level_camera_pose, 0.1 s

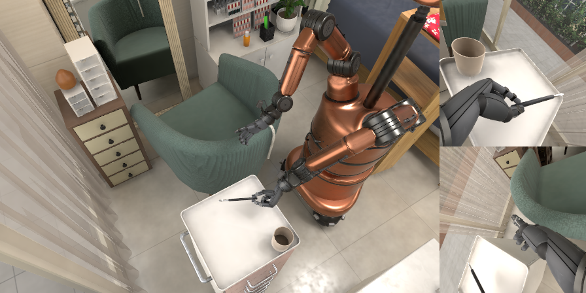R 80 1034 685, -40 20 -89, -54 74 41, 0, tips 54 80 67, 19 67 88, 4 70 93, -11 66 89. L 107 1109 477, -92 36 18, -2 -50 87, 0, tips 14 -30 104, 16 -47 105, 6 -38 53, -8 -36 47. Camera 1971, -2 84 54, 100 3 0
R520759421460520411446574541000t500500500i500500500m500500500r500500500 L527777369408536518498450587000t500500500i500500500m500500500r500500500

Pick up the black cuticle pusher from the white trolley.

R520765409468525409456581538000 L531776375407528524502440580000t502485494i500516493m500500499
